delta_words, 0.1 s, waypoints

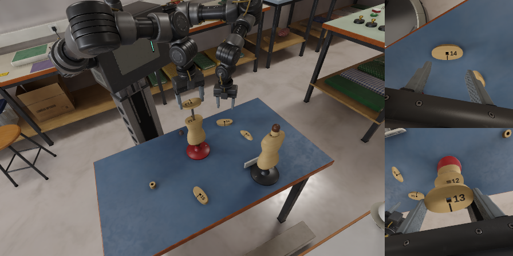R -60 500 646, 0 100 0, -91 0 -41, 83. L 97 687 827, 0 100 0, 96 0 -27, 62. Base. Camera 809, -8 71 70, 99 11 0

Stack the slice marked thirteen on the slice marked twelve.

R down 16 tipaway 0 close 4 L left 1 near 1 tipaway 0 B499500500
